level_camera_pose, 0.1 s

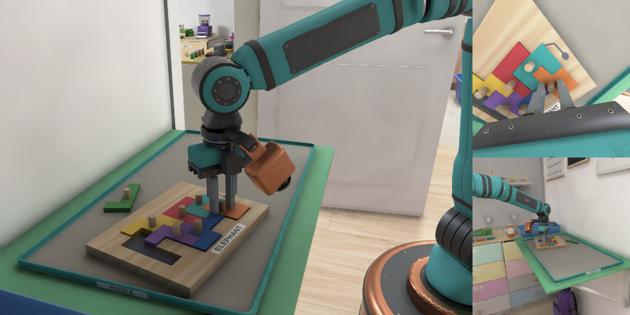R -26 373 649, 0 100 0, 85 0 53, 24. Camera 416, 0 40 92, 100 0 0
R493593412500600500585500553024

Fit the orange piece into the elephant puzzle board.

R493593412500600500585500553027
